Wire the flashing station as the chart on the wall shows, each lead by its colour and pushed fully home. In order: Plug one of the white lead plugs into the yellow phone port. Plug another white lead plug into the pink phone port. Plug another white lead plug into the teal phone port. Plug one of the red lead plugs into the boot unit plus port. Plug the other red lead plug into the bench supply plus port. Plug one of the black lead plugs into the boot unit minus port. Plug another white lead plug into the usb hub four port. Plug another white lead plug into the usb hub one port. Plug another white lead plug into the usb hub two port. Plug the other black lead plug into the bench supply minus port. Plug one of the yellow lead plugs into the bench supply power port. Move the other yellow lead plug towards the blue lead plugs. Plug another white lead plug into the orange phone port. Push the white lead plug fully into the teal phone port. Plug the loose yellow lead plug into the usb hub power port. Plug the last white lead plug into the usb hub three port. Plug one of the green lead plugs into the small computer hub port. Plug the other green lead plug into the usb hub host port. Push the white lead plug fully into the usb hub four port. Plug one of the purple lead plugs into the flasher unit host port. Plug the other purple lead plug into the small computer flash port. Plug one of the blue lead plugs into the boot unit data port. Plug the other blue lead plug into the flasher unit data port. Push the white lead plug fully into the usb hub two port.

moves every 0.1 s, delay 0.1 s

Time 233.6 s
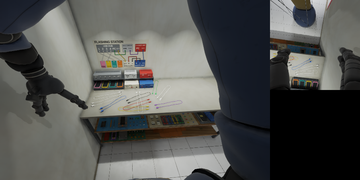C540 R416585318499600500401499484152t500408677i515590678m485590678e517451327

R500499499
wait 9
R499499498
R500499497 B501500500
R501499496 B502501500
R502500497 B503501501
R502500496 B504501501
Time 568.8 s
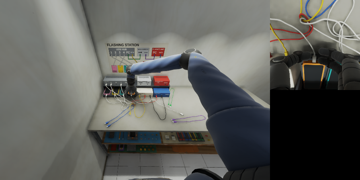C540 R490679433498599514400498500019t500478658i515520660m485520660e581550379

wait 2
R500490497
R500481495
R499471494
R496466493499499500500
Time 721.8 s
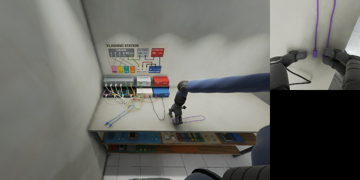C540 R589688365502599490516490402045t500466659i515533660m485534660e668551326

R500499494502500500500
R500499493503500501500
R501500492504500501500
R501500490504500500500
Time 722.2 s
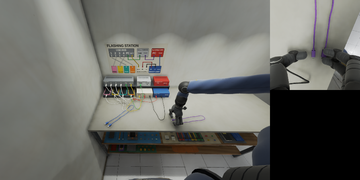C540 R589687363501600492516492402044t500466659i515532660m485532660e670551323

R501500491504500500500
Ri500501501m500503502
hold
Rm500503502
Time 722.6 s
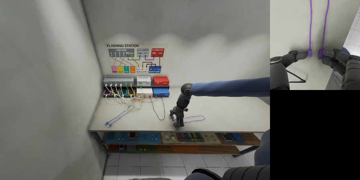C540 R590687361501600497517497401043t500466659i515532659m485531659e673552319

Ri500501502m500503502
hold
Rm500500499
R500498500m500499499
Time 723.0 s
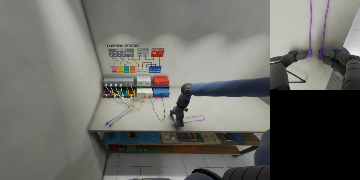C540 R590687361501600497516496401045t500466659i515532659m485534662e673552319

R501494501500500500500m500498499
R502493503499498500500t500510500i500492501m500493500
R505494507498497500500t500512499i500490499m500487499
R506497509497497499500t500510500i500493499
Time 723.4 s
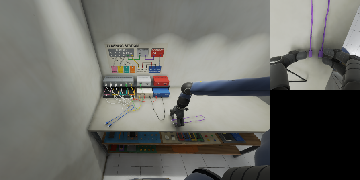C540 R590686361501600496518496402041t500468659i515532661m485532661e673551319

R506498509497496499500t500501500i500494499m500494500
R504499507498497500500t500499500m500498500
R502498503499499500500t500500499m500499500
R500498499t500499500i500499500
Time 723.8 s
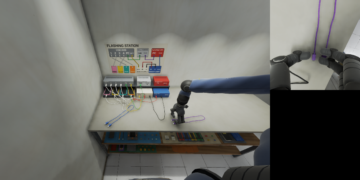C540 R593685365501600492522492403024t500475659i515522660m485521660e672551321

Rt500501499i500498499m500498499
Rt500502500i500499500m500499500
R499500499m500499500
R499502499t500501500
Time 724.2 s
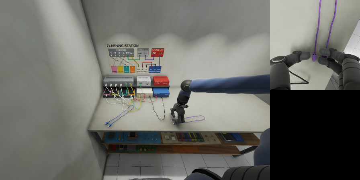C540 R593685365501600491523491403021t500476658i515520660m485520660e672550321

R499504499499499499500t500502499i500498499m500498499
R499504499t500501500i500499500m500499500
R499503499t500502499i500498499m500498499
Rt500499501i500501501m500501501
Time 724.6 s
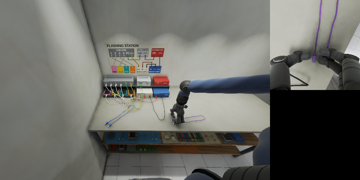C540 R593687365502600490523490403018t500478658i515519659m485519659e671551323

R499500499t500500501i500500501
R499500499t500500501
hold
R499500499
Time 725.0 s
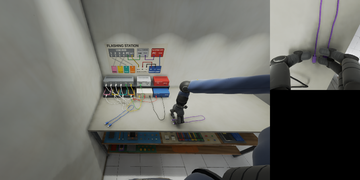C540 R593688365502599490523490403018t500479659i515519660m485519660e670552323

R499501499
R499498499
hold
hold
hold
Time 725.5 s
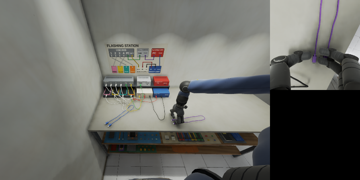C540 R593688365502600490523490403018t500479659i515519660m485519660e670552323

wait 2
R499499502501502500500t500501500
R498499505501505500500
R497499505503506501500t500502499i500498499m500498499
R497500504505505501500t500504498i500496498m500496498
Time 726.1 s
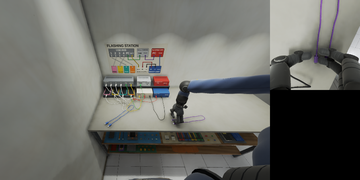C540 R593688367502600491519491402017t500480658i515519660m485520660e670552323

R499500502506503501500t500501500i500499500m500499500
R499500500506502501500m500500501
hold
hold
